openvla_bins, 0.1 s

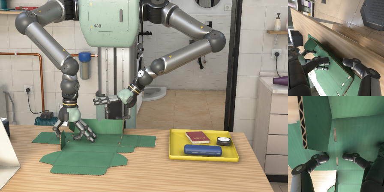R -316 184 1637, -6 97 25, 100 8 -5, 31, tips 0 -25 129, 23 104 128, 0 23 129, -23 104 127. L -146 93 1746, -64 76 7, 74 59 32, 31, tips 0 26 129, 23 -102 130, 0 -24 131, -23 -101 130. Base. Camera 595, 1 -97 -25

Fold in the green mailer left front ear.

128 128 128 128 128 128 95 128 128 128 128 128 128 128 129 128 128 129 127 128 130 117 128 127 130 64 128 128 128 128 128 128 128 128 128 128 128 128 128 128 128
